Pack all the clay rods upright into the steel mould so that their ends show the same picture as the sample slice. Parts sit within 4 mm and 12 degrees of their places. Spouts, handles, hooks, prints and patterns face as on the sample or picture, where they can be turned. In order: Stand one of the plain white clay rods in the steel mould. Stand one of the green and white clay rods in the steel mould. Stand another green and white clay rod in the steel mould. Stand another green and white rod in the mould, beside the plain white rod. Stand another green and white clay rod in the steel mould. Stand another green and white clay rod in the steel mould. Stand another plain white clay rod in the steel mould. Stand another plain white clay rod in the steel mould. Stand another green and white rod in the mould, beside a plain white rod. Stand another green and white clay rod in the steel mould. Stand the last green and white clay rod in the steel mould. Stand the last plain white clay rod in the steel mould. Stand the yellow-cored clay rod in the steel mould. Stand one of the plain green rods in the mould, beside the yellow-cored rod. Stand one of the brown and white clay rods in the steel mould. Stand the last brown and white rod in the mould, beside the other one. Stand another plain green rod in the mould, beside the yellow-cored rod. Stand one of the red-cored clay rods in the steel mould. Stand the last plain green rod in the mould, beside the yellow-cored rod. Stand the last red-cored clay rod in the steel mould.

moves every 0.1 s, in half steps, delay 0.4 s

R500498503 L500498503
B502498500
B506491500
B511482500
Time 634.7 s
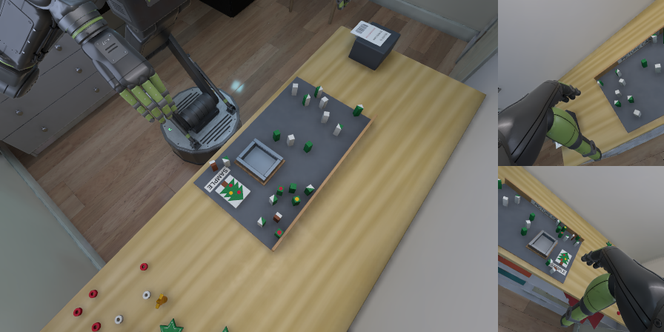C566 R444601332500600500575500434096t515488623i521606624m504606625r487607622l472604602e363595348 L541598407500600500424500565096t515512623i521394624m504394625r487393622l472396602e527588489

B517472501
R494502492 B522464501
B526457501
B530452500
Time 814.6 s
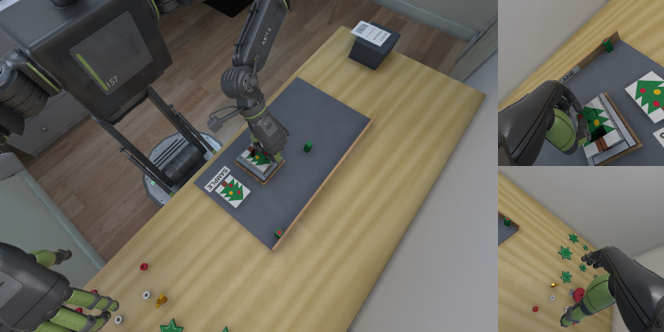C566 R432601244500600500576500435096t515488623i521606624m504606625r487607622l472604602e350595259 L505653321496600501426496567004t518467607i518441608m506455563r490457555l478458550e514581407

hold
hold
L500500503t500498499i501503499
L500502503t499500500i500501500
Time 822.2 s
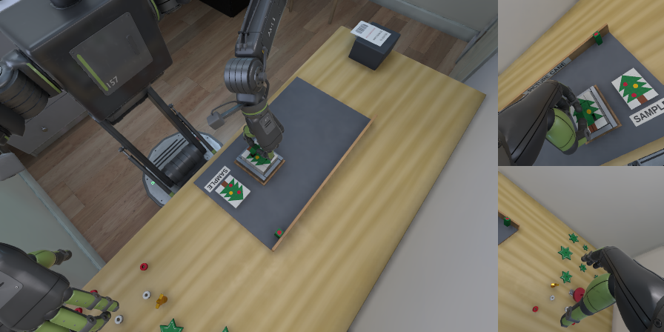C566 R432602244500600500576500435096t515488623i521606624m504606625r487607622l472604602e351596259 L497646323476596516426471561005t518467606i518441608m507454562r490457556l478458551e510573403

L499500504491500492500
L495500509486500485500
L491502511483500480500
L489506509483500480500
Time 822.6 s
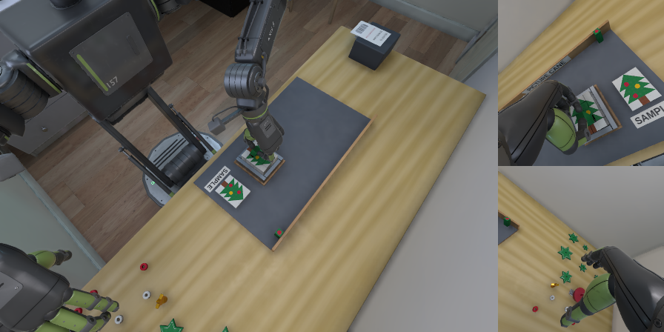C566 R432602244500600500576500435096t515488623i521606624m504606625r487607622l472604602e351596259 L498647322476596517426471561005t518467606i518441608m507454562r490457556l478458551e510574402

L489514509483500480500e500498500
L491522508485500481500e499504492
L492526503491500489500
L496526502
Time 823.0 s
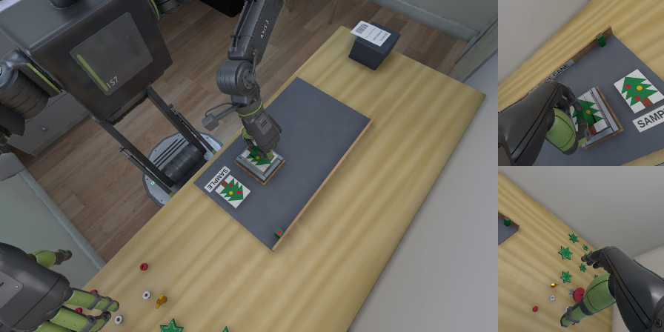C566 R432601244500600500576500435096t515488623i521606624m504606625r487607622l472604602e351596259 L497648323489599505423488563005t518467606i518441608m507454562r490457556l478458551e511573405

L499516502
L500504503
hold
hold
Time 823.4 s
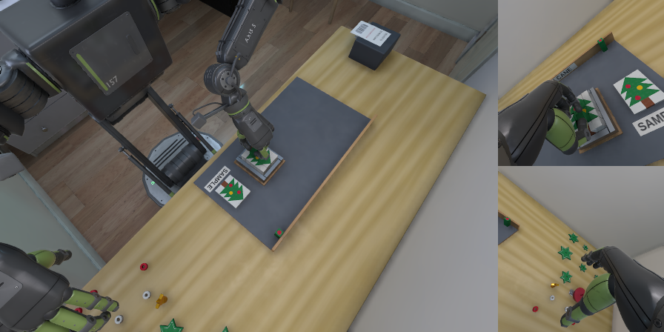C566 R432602244500600500576500435096t515488623i521606624m504606625r487607622l472604602e350595259 L496653323498600498423499564005t518467606i518441608m507454562r490457556l478458551e511575403

hold
L500500503t500497498i500504498
L500502503t500499499i500501499
Lt500501500i500499500
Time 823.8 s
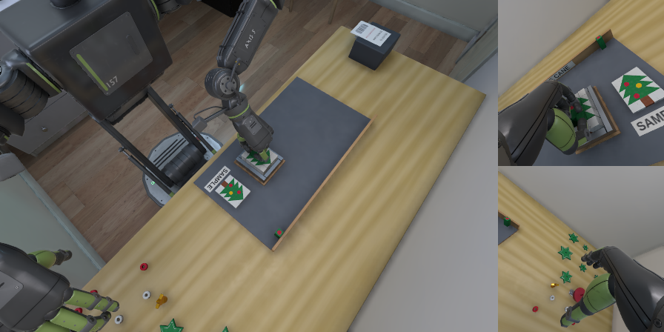C566 R432602244500600500576500435096t515488623i521606624m504606625r487607622l472604602e350595259 L496654323497600498423499564005t518467606i518441608m507454562r490457556l478458551e511575403

Lt500504501i500497500
Lt500505500i500495500
L499494502498500499500t500503500m500501504r500501504l500501501
L499488502m500501506l501502505
